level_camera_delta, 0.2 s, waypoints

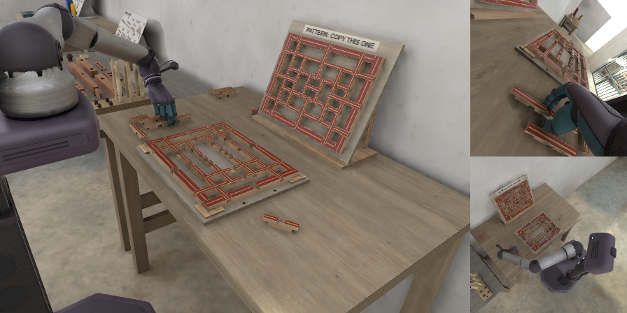R -229 541 1183, 3 100 -3, 58 -4 -81, 22, tips 15 28 125, 24 65 126, 6 65 125, -10 40 66, -22 39 60. Base. Camera 1377, 1 50 87, 100 -3 0

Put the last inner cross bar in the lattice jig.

R500504499500500500489t500506500i500493500m500495500r500500499l501500499
